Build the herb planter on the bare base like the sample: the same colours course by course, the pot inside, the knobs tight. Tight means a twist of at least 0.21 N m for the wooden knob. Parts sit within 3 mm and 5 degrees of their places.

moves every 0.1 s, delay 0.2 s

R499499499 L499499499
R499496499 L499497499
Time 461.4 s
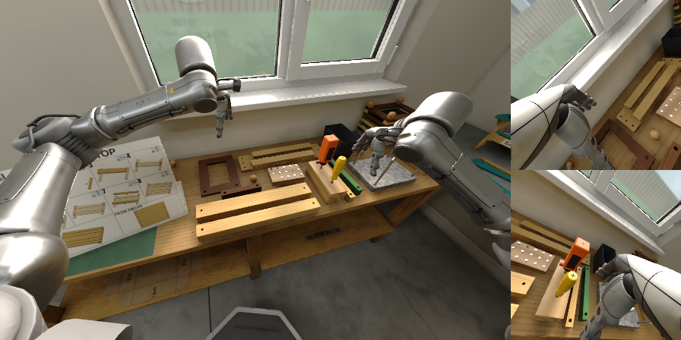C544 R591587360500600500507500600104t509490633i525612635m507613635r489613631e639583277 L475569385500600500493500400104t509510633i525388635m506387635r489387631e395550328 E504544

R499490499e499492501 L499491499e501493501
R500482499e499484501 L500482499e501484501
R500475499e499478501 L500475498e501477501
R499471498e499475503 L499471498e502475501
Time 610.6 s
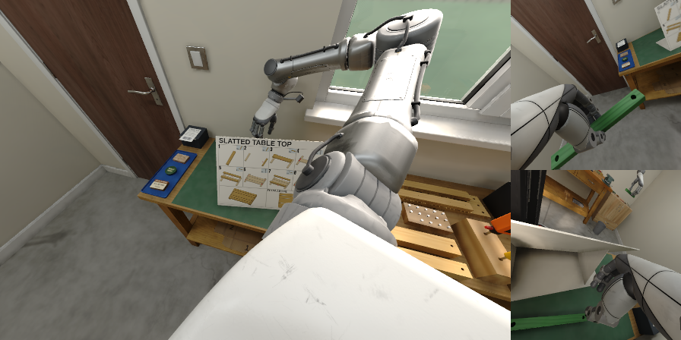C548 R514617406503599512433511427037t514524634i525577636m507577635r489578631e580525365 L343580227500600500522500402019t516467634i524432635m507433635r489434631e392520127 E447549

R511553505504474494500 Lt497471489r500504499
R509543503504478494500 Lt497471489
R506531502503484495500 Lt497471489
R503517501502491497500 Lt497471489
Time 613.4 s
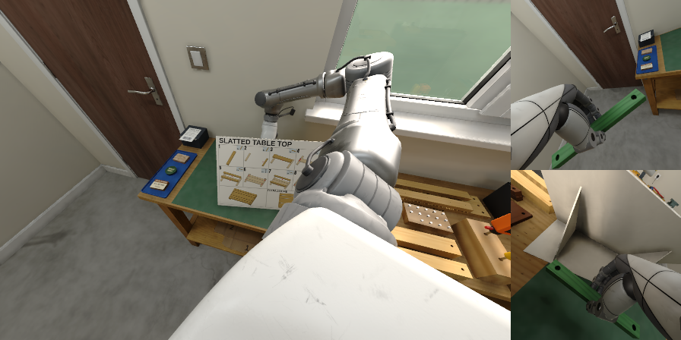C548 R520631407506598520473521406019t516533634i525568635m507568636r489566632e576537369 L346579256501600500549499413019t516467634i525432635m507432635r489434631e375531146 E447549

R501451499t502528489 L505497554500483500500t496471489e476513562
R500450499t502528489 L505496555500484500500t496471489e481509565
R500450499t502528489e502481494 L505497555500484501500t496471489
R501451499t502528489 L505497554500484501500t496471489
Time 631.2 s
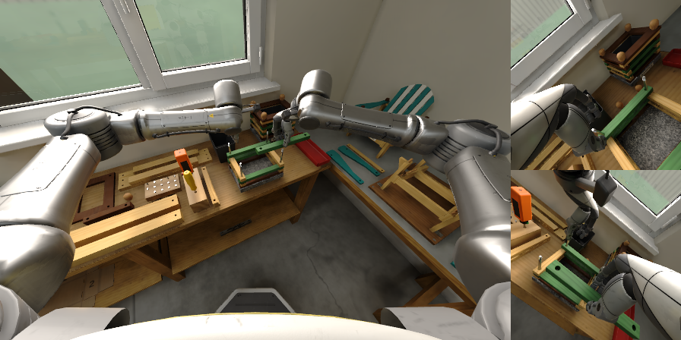C548 R522601380507599487453515587019t516532634i524568635m507567635r489565630e607559324 L477606392502600494517494402036t514475634i525423635m506423635r489423631e398555326 E500549

R470514503498500498500t493528490 L471530467503510501500
R480509502499500499500t493528490i499483494 L478540474502508500500
R491505500t493528490r500495498 L487546484
Rt493528490 L494545491500502500500
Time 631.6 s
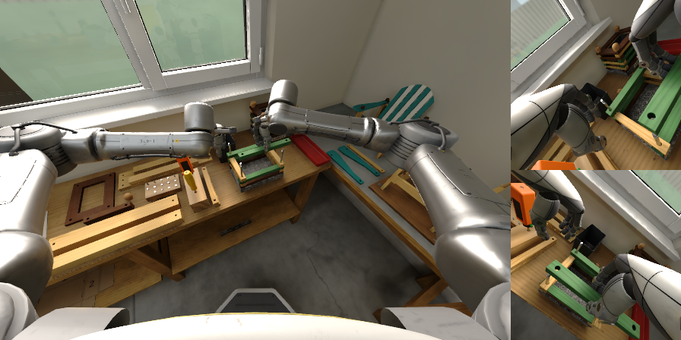C548 R508608381510598483453520586019t516532634i524568635m507567635r489565631e596562329 L465613379500600499504499400036t514475634i525423635m506423635r489423631e384558316 E500549

Rt493529489i497485494 L499536496
Rt493529489m500492497 L500524498e504513499
Rt493529489 L500511499
Rt493529489i498484494 L501503498
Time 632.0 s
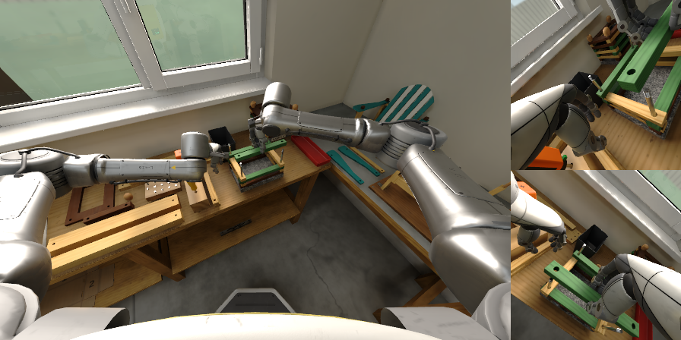C548 R506610381510598482453520586019t515532634i526567635m507567635r489565631e593563330 L461631375500600500499500400036t514475634i525423635m506423635r489423631e381569311 E500549

Rt493529489
Rt493529489
Rt493529489
Rt493529489
R502498499t493529489 L502499500
R503498499t493529489
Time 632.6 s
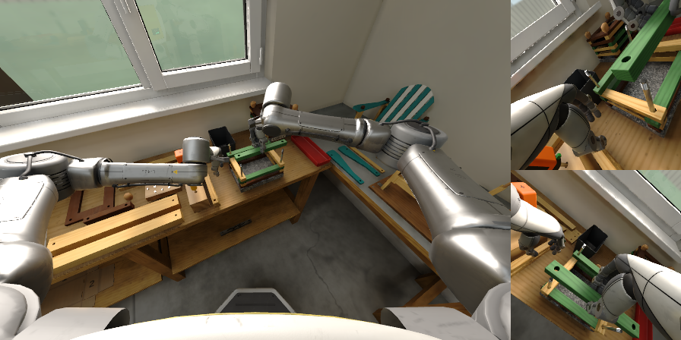C548 R506610381510598482453520586019t515532634i525567635m507567635r489565630e593563330 L461634375500600500499500400036t514475634i525423635m506423635r489423631e381570310 E500549

Rt493529489
Rt493529489
Rt493529489
Rt493529489
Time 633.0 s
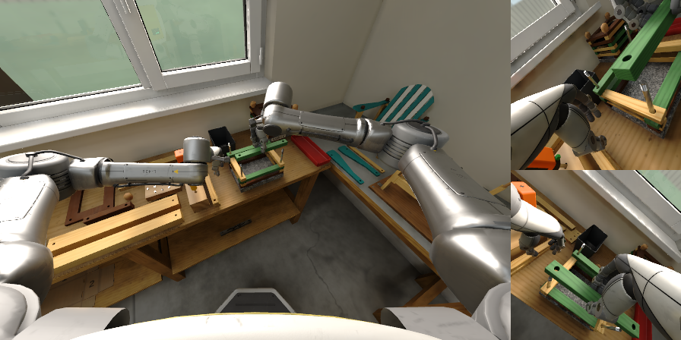C548 R506610382510598482453520586019t515532634i525567635m507567635r489565630e594563330 L462634375500600500499500400036t514475634i525423635m506423635r489423631e381570311 E500549

R501501497t493529489
R502505493501500501500t493529489r500496498 L501499499
R503508491502500502500t493529489
R503508493t493529489e506506496
R502508496t493529489e502504498
R501508498t493529489r500497499e500504499
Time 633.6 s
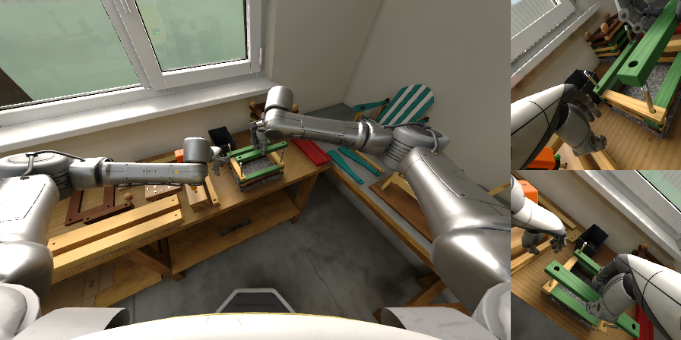C548 R507612379508598484453518586019t515532634i525567635m507567635r489565630e596565328 L462634375500600500499500400036t514475634i525423635m506423635r489423631e381570311 E500549

R500506498t493529489
R500502499t493529489
Rt493529489r500496499
R501499499501500500500t493529489
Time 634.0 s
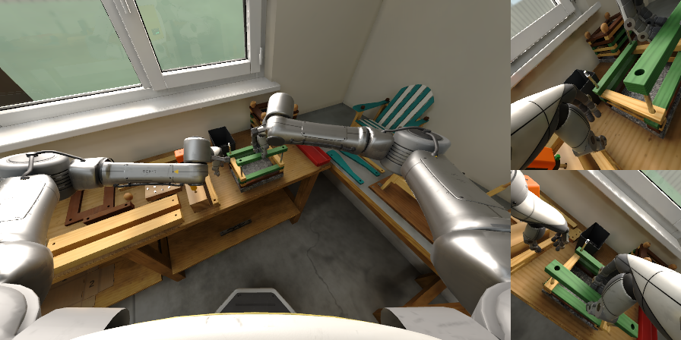C548 R507615379508598484453518586019t516532634i525567635m507567635r489566630e596566328 L462634375500600500499500400036t514475634i525423635m506423635r489423631e381570311 E500549

Rt493529489
Rt493529489
R500500500499500500500t493529489
R499502501497500499500t493529489
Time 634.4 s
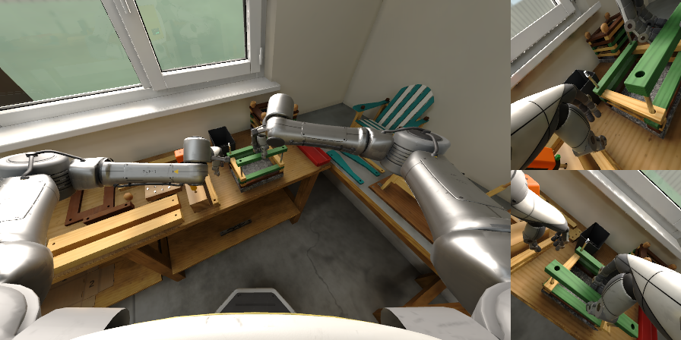C548 R507615379508598485453517586019t516532634i525567635m507567635r489565630e597567328 L462634375500600500499500400036t514475634i525423635m506423635r489423631e381570311 E500549

R499504501496500498500t493529489
R500506500t493529489
R501506500t493529489
R503504501t493529489
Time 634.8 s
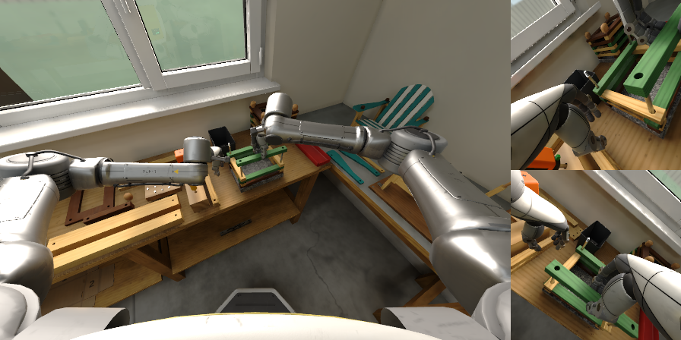C548 R507616379510598481453521586019t515532634i525567635m507567635r489565630e595566329 L462634375500600500499500400036t514475634i525423635m506423635r489423631e381570311 E500549

R504508501t493529489
R502519499502500501500t493529489
R501531498504500501500t493529489
R501536498503500501500t493530489i498486495m499493497
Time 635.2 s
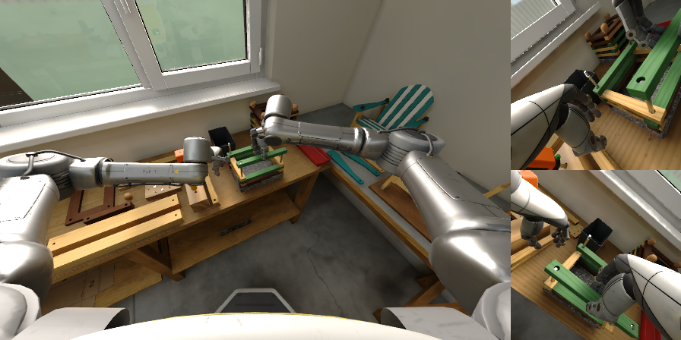C548 R507620380510598481453522586019t515532634i525567635m507567635r489565630e595569328 L462634375500600500499500400036t514475634i525423635m506423635r489423631e381570311 E500549

R501530498502500501500t493529489
R501518498t493529489
R501508498t495517495i499492497m500496498r500498499
R501502499t499501500i500499500m500499500r500499500
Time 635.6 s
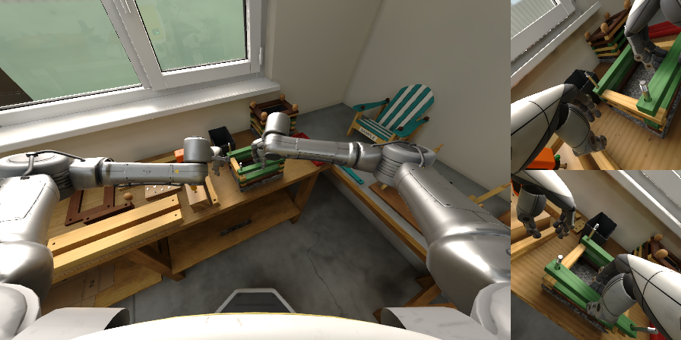C548 R507631379509598484453518586019t515531634i525566635m507566635r489565630e595576325 L462634375500600500499500400036t514475634i525423635m506423635r489423631e381570311 E500549

Rt500499500i500500499m500501500r500501500
Ri500501500
Rt500500499m500501500r500502500
Rt500499500i500501500m500501500
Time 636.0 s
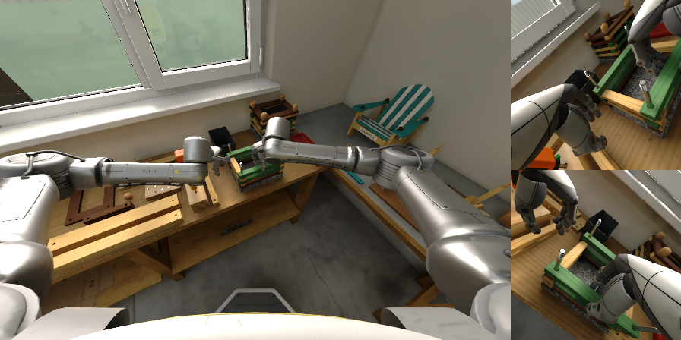C548 R507634379509598485453518586023t515529634i525568635m507567635r489566630e595578325 L462634375500600500499500400036t514475634i525423635m506423635r489423631e381570311 E500549

Rt499496500i500504500m500505500r500504500
Rt499493500i500508500m500509500r500510501
Rt499496500
Rt500499500
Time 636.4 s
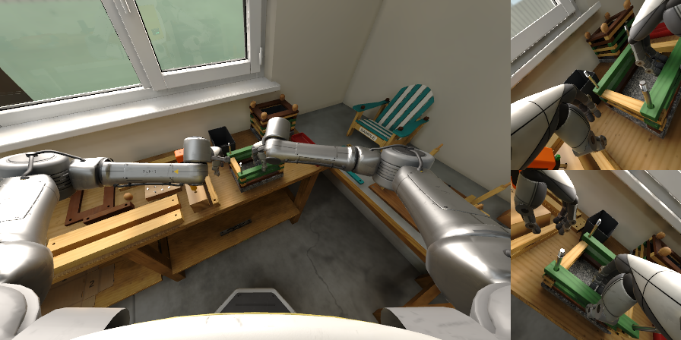C548 R507634379508598484453518586029t515526634i525571635m507571635r489569630e595578325 L462634375500600500499500400036t514475634i525423635m506423635r489423631e381570311 E500549

Rr500502500
Rr500501500
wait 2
R500488498 L506488499
R501474498t500501500e504484504 L512475499
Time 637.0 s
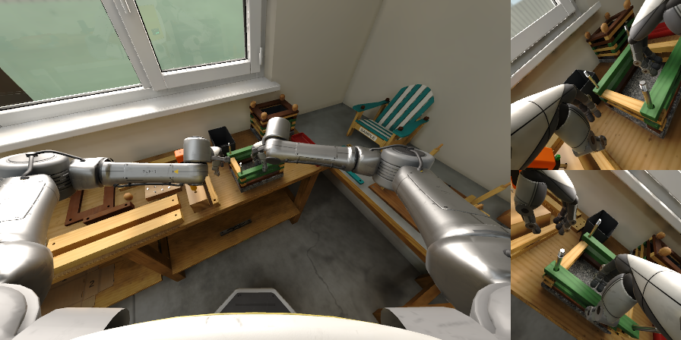C548 R507634379508598484453518586037t514524634i525577635m507577635r489577631e595578325 L462634375500600500499500400036t514475634i525423635m506423635r489423631e381570311 E500549

R507459497502498502500t500504500m499499500e512476503 L519461499
R513451495503496503500t500501500 L523453499
R517446494504494503500 L526447499
R518446494504493503500 L527448499e520473520
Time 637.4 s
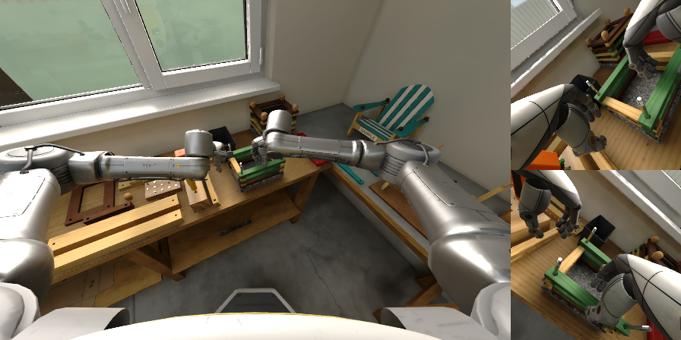C548 R508625379508599486452516586036t514525634i525577635m507577635r489577631e598572326 L466626375501600500499500400036t514475634i525423635m506423635r489423631e384566314 E500549

R517446494505493503500t500499500 L525450499e521472519
R517445494505493503500 L522453499e519473516
R517448494504493503500 L517463499e515478512
R515452494504493503500 L512474499e513486509
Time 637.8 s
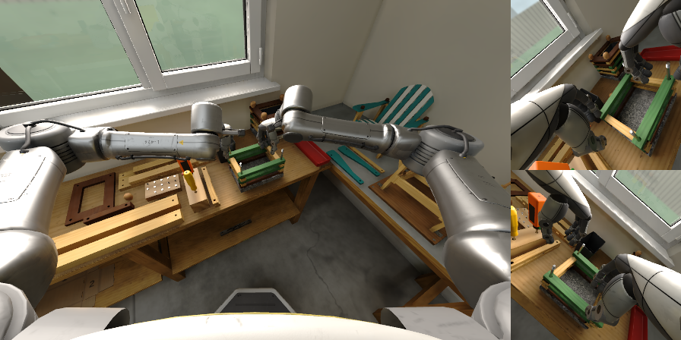C548 R514604377504600493444508582035t514525634i525577635m506576635r489577631e608561323 L476605375500600500499500400036t514475634i525423635m506423635r489423631e390555321 E500549

R512463495503495502500 L506487499
R508473496502497501500
R503487498
R500495499
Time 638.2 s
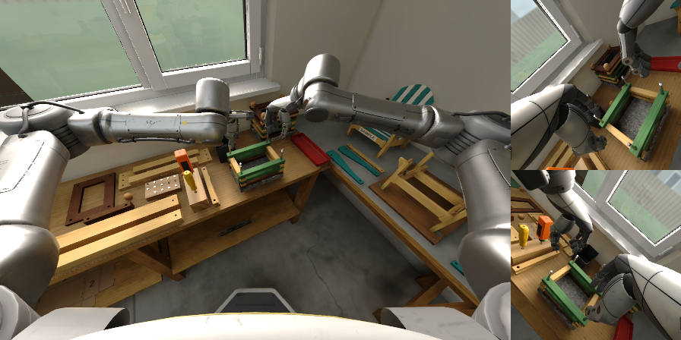C548 R520585376501600499436501577036t514525634i525577635m506576635r489577631e615551320 L481594375500600500499500400036t514475634i525423635m506423635r489423631e394549325 E500549

hold
L500499499
hold
hold
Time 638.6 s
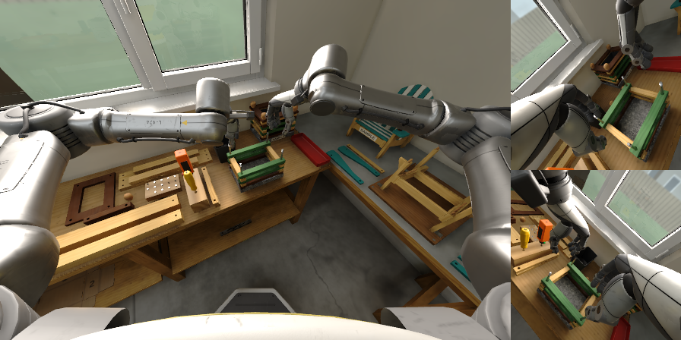C548 R521582375500600500436501577036t514525634i525577635m506576635r489577631e617549319 L481594375500600500499500400036t514475634i525423635m506423635r489423631e394549325 E500549

hold
R499499499 L499499499
hold
R499499498
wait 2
B500503503
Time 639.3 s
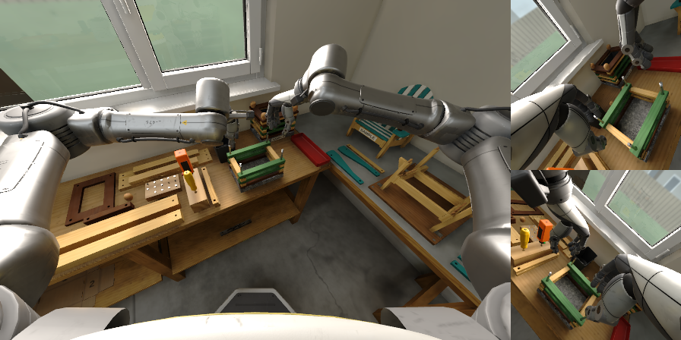C548 R521582375500600500436501577036t514525634i525577635m506576635r489577631e617549319 L481594375500600500499500400036t514475634i525423635m506423635r489423631e394549324 E500549

B500512511
B499525524
B498538537
B496549548
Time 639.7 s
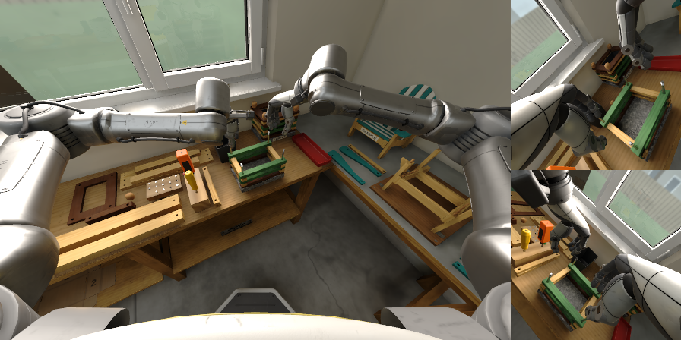C548 R520582375500600500436500576036t514525634i525577635m506576635r489577631e615549319 L481594375500600500499500400036t514475634i525423635m506423635r489423631e393549325 E500549

L494499498 B496558556
B495564561
B495567564
B494567564
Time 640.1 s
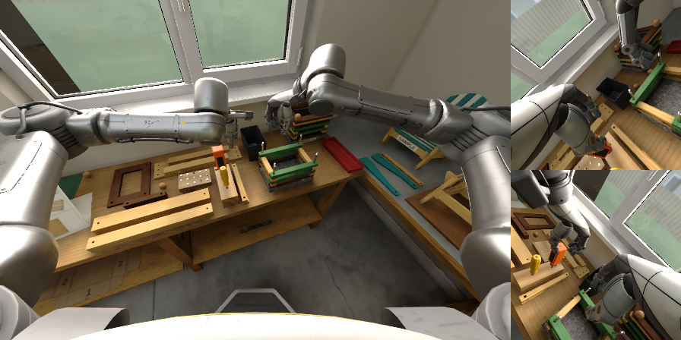C549 R520582375500600500436501576036t514525634i525577635m506576635r489577631e615549319 L480594375500600500499500400036t514475634i525423635m506423635r489423631e393549324 E500549

B495563562
B495557556
B496548547
B498537536
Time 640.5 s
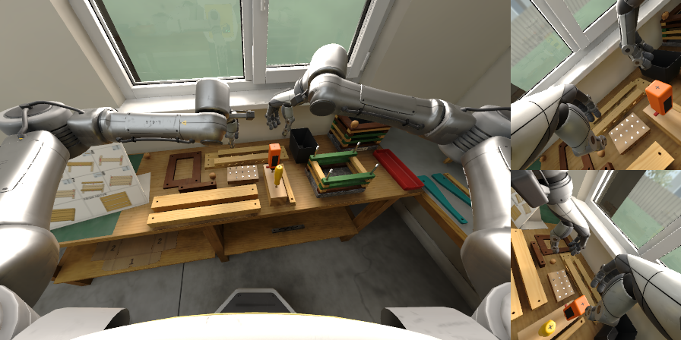C549 R521582375501600500436501576036t514525634i525577635m506576635r489577631e617549319 L481594375500600500499500400036t514475634i525423635m506423635r489423631e395549324 E500549

B499524524
hold
hold
hold
